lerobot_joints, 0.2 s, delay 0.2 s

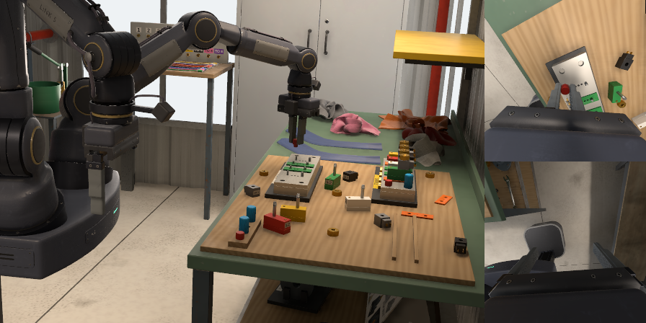R joints 86 -22 59 121 1 61 -23, 296 -315 204, 0 0 -100, -8 -100 0, 110. L joints 27 50 -12 44 -8 76 24, 546 551 107, 0 0 -100, 84 -55 0, 16. Torso joints 541. Base. Camera 626 -1330 562, -12 96 -27, 99 13 4
{"right_j1.pos": 85.9, "right_j2.pos": -21.7, "right_j3.pos": 59.4, "right_j4.pos": 121.1, "right_j5.pos": 1.2, "right_j6.pos": 60.9, "right_j7.pos": -22.6, "right_grip.pos": 100, "left_j1.pos": 27.1, "left_j2.pos": 49.6, "left_j3.pos": -11.9, "left_j4.pos": 43.7, "left_j5.pos": -7.5, "left_j6.pos": 76.0, "left_j7.pos": 24.0, "left_grip.pos": 15, "t1.pos": 540.5, "forward.pos": 0.0, "left.pos": 0.0, "turn_left.pos": 0.0}

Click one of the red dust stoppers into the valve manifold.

{"right_j1.pos": 85.9, "right_j2.pos": -21.7, "right_j3.pos": 59.4, "right_j4.pos": 121.1, "right_j5.pos": 1.2, "right_j6.pos": 60.9, "right_j7.pos": -22.5, "right_grip.pos": 100, "left_j1.pos": 30.2, "left_j2.pos": 54.6, "left_j3.pos": -11.6, "left_j4.pos": 36.9, "left_j5.pos": -6.8, "left_j6.pos": 76.9, "left_j7.pos": 22.1, "left_grip.pos": 0, "t1.pos": 540.5, "forward.pos": 0.0, "left.pos": 0.0, "turn_left.pos": 0.0}
